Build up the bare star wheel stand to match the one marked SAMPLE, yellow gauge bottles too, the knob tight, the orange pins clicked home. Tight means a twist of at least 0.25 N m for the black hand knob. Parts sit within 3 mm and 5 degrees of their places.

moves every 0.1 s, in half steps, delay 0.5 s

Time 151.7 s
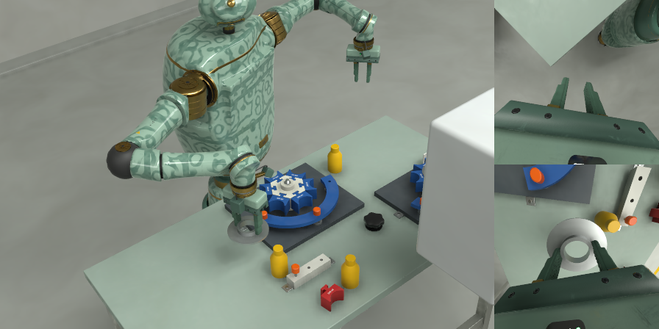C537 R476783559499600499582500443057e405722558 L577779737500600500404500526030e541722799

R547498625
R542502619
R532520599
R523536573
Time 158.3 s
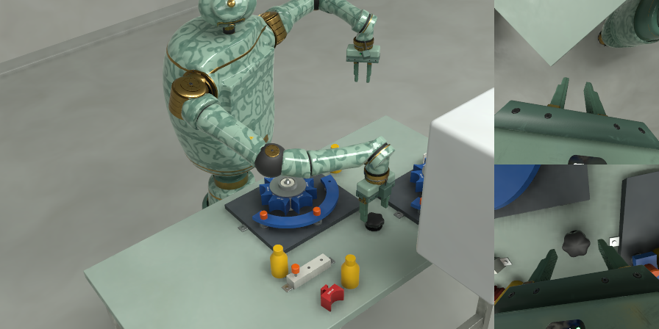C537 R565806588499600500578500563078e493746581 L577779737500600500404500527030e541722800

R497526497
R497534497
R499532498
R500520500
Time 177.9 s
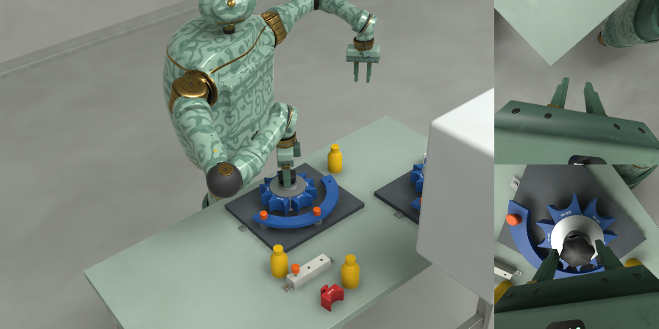C537 R503792618501600499482501598069e463744559 L577779737500600500404500526030e541722800

R500500500499484498460
R500500500499498498490
R500500500500506500490
R500500500500530500490
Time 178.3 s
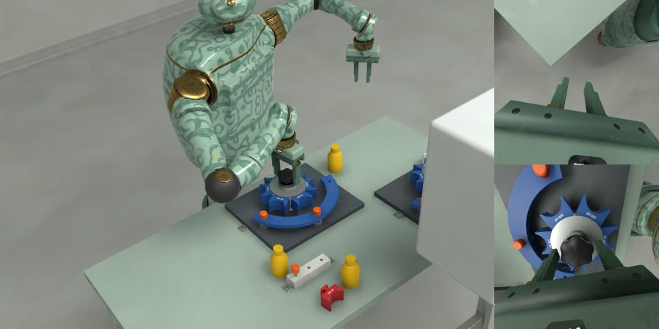C537 R503792618501600501422500562057e461749560 L577779737500600499404500526030e541722800

R500500500500558500500
R500500500500586500500
R500500500500606500500e509480495
R499500498500614500500
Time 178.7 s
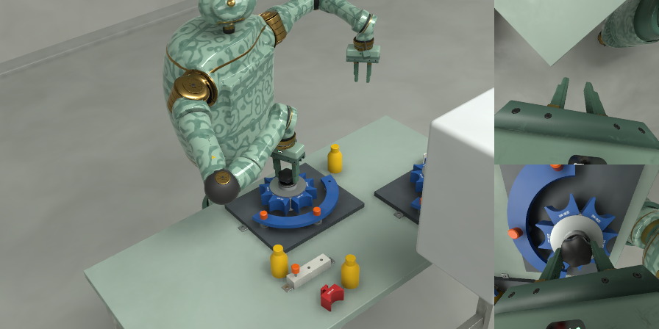C537 R503792618501600501418500558051e461749560 L577779737500600500404500526030e541722800

R499500498501616502500
R499500498501618502500
R499500498501618502500e506478498
R499500498501618502500
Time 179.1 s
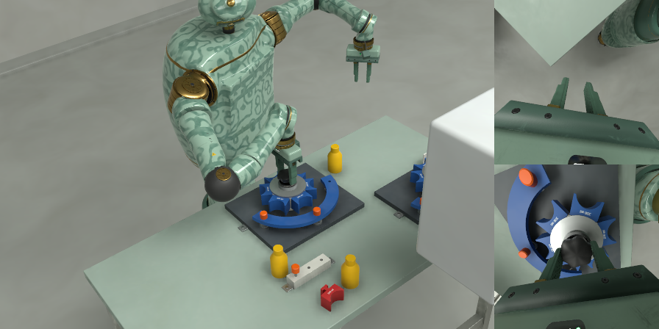C537 R503792618502600500464501593051e462745559 L577779737500600500404500527030e541722799

R499500498501616502500
R499500498501616502500
R499500498501616502500
R499500498501618502500e503482497
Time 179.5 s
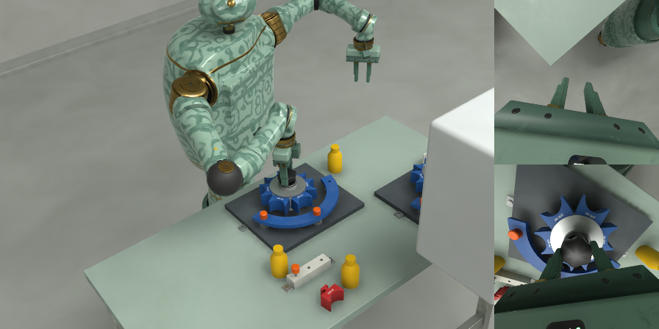C537 R503792618501600499547501588051e464740558 L577779737500600499404500526030e541722800

R497500497501618502500
R497500497501616502500
R497500497501616502500
R496500498501618502500
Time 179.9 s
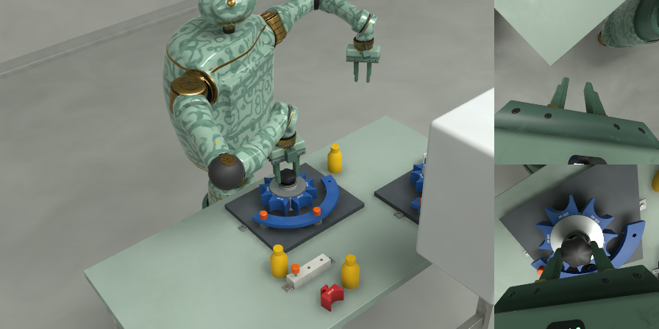C537 R503792618500600499594501533051e465736558 L577779737500600499404500526030e541722800

R496500498501618502500
R496500498501618502500e500484497
R496500498503616500500
R497500500503616500500
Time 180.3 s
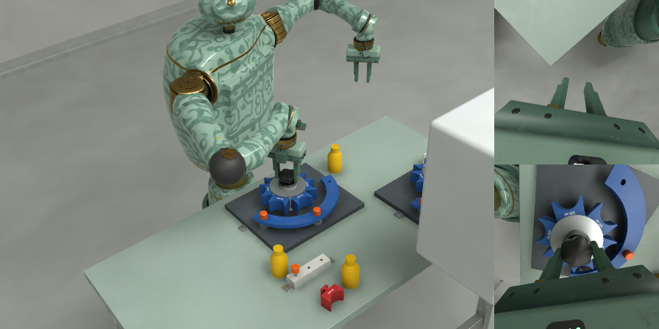C537 R504792618499600499581500441051e466730558 L577779737500600499404500526030e541722800

R497500500503616500500
R497500500503618500500
R497500500504614499500e492490497
R497500500504598499500
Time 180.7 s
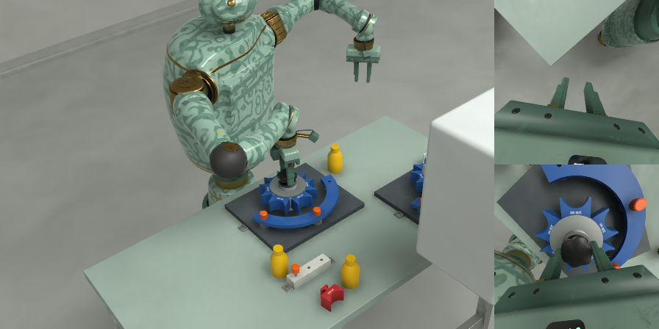C537 R504792618499600499507499400051e467726558 L577779737500600500404500526030e541722800

R497500500502576499500
R497500500502544499500
hold
hold
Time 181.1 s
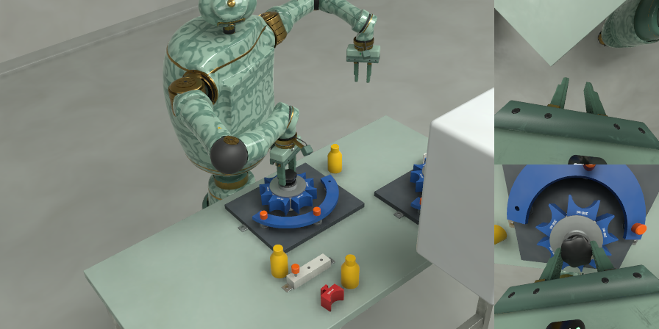C537 R504792618499600500430500429051e468722558 L577779737500600499404500526030e541722799

hold
R499500498500500500500
hold
hold
